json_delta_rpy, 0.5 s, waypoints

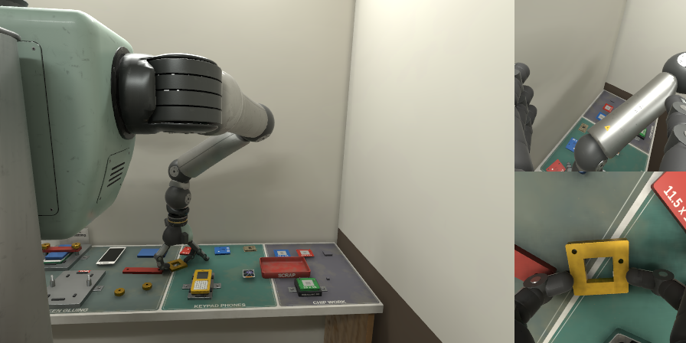R 516 -142 6, 7 5 -100, 57 -82 0, 47, tips 0 -34 131, 23 94 136, 0 31 132, -23 95 135. L 502 -118 517, 41 -89 -21, -89 -44 11, 126, tips 0 76 145, 23 -74 147, 0 -74 147, -23 -74 147. Base. Camera -417 -300 500, 98 -10 -20, -10 -100 2

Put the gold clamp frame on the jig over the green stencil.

{"right": {"position": {"x": -3.2, "y": -9.4, "z": 26.2}, "rotation": {"roll": 0.3, "pitch": -1.2, "yaw": -0.9}, "grip": 0.24, "thumb": {"thumb_x": 0.0, "thumb_y": 4.5, "thumb_z": -3.4}, "index": {"index_x": 0.0, "index_y": -6.8, "index_z": 4.5}, "middle": {"middle_x": 0.0, "middle_y": -5.6, "middle_z": -2.3}, "ring": {"ring_x": 0.0, "ring_y": -4.4, "ring_z": 2.8}}, "left": {"position": {"x": 0.5, "y": 0.2, "z": -0.2}}, "base": {"forward": -0.1, "left": -0.2, "turn_left": 0.0}}
